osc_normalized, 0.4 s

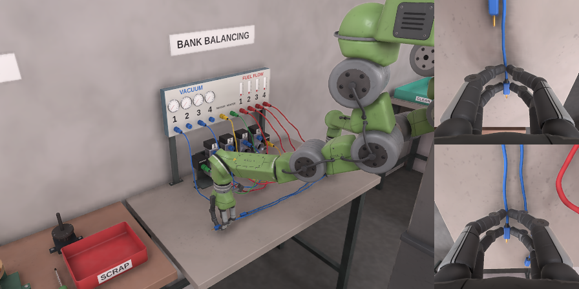R 431 -265 813, 0 0 -100, 100 -2 0, 0, tips 18 -7 148, 18 9 148, -18 12 146, -18 -11 146. L 444 326 810, 1 0 -100, -100 4 -1, 0, tips 18 6 148, 18 -9 148, -18 -11 146, -18 12 146. Base. Camera -326 892 1590, 73 -52 -43, -59 -81 -3

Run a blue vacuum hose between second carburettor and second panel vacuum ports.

[0.010, 0.263, 0.251, 0.000, -0.007, 0.363, 1.00, 0.000, 0.000, 0.000, 0.000, 0.000, 0.000, 0.000, 0.000, 0.000, 0.000, 0.000, 0.000, 0.058, -0.056, 0.293, 0.011, 0.004, -0.340, 1.00, 0.000, 0.000, 0.000, 0.000, 0.000, 0.000, 0.000, 0.000, 0.000, 0.000, 0.000, 0.000, 0.000, 0.000, 0.000]
